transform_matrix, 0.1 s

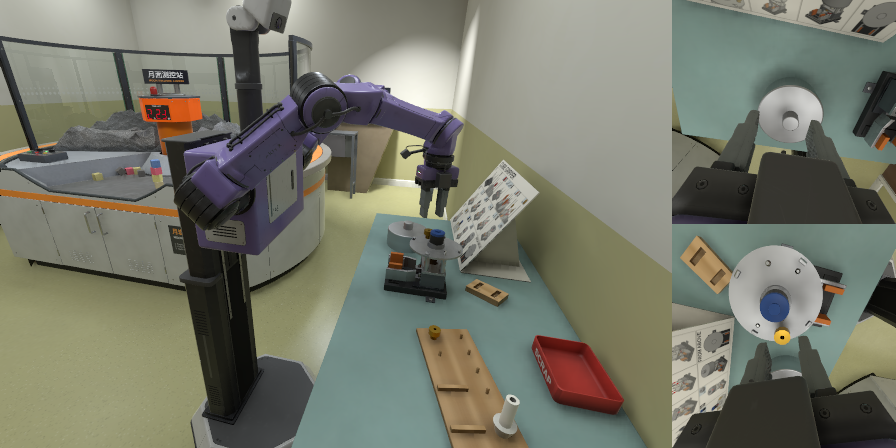R 525 57 203, 0 0 -100, -91 -41 0, 34. L 520 282 181, 0 0 -100, -1 -100 0, 56. Base. Camera 466 -782 507, -22 89 -40, 97 24 2
right matrix: 0.413 -0.911 0.001 0.525 -0.911 -0.413 -0.003 0.057 0.003 0.000 -1.000 0.203; gripper: 0.034
left matrix: 1.000 -0.009 -0.003 0.520 -0.009 -1.000 0.002 0.282 -0.003 -0.002 -1.000 0.181; gripper: 0.056
base: 0.000 0.000 0.000

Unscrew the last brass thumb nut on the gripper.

right matrix: 0.380 -0.925 0.004 0.525 -0.925 -0.380 0.002 0.066 0.000 -0.005 -1.000 0.162
left matrix: 1.000 -0.009 -0.003 0.520 -0.009 -1.000 0.003 0.281 -0.003 -0.003 -1.000 0.181
